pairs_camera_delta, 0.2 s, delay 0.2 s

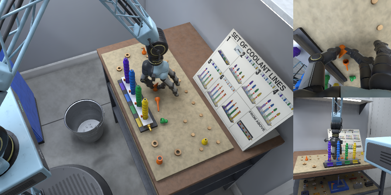R 41 -55 1134, 3 54 84, 99 12 -11, 7, tips 0 -16 175, 30 101 174, 0 15 177, -30 101 173. Base. Camera 957, 0 -56 -83

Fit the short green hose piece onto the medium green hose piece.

position x=+0 y=+2 z=+3 grip=-7 thumb thumb_x=+0 thumb_y=+25 thumb_z=-13 index index_x=+0 index_y=-4 index_z=+1 middle middle_x=+0 middle_y=-38 middle_z=-22 ring ring_x=+0 ring_y=-4 ring_z=+3 | base forward=+0 left=+0 turn_left=+0.0
